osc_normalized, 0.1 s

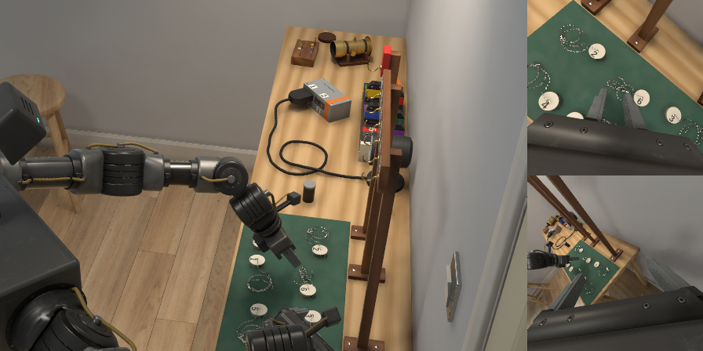R 502 -340 999, 81 24 -54, 12 -96 -24, 110. L 763 42 785, 51 -15 -85, -29 -96 0, 30. Camera -297 -1083 2112, 53 62 -58, 79 -61 6

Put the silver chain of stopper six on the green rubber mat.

[0.000, 0.000, 0.000, 0.000, 0.000, 0.000, -1.00, -0.048, 0.018, 0.103, 0.000, 0.000, 0.000, 0.46]
